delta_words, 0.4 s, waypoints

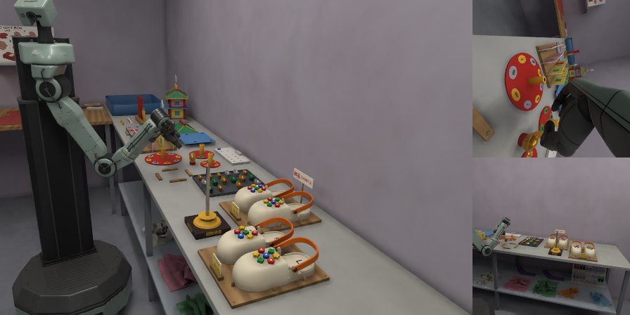R -277 565 1785, 54 77 33, -49 -3 87, 13, tips 22 34 129, 23 79 131, 8 52 90, -13 49 80. Base. Camera 667, 1 33 95, 100 -4 0

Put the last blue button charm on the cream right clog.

R near 1t500500500i500500499m500500500r500500501 B500500556
